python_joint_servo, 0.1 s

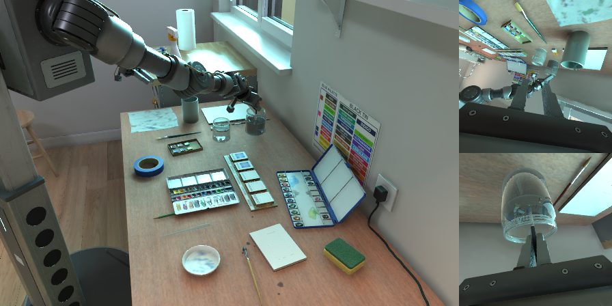R joints 50 11 -33 30 -8 -32 44, 805 -321 115, 69 -12 -72, 17 99 -1, 6. L joints 41 26 -34 72 -70 6 29, 582 104 222, 12 -87 -47, 98 18 -9, 26. Torso joints 853. Base. Camera -455 -1044 786, 70 48 -53, 57 -82 0
right.servo_j([0.869, 0.199, -0.582, 0.526, -0.144, -0.566, 0.759])
right.gripper.move(0.006)
left.servo_j([0.722, 0.451, -0.587, 1.253, -1.223, 0.104, 0.512])
left.gripper.move(0.026)
torso.move(0.853)
base.move(0.000, 0.000, 0.000)

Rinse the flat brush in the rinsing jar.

right.servo_j([0.827, 0.242, -0.568, 0.620, -0.164, -0.601, 0.769])
right.gripper.move(0.000)
left.servo_j([0.722, 0.451, -0.587, 1.255, -1.223, 0.104, 0.513])
